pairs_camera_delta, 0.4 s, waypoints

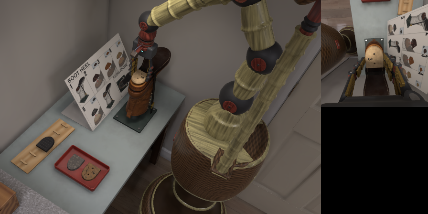R -88 -147 1477, -17 63 76, -86 -47 20, 61. Camera 1372, 16 -62 -76

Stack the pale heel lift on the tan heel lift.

position x=-3 y=+9 z=+12 rotation rx=+0.0 ry=+0.2 rz=-0.1 grip=-9
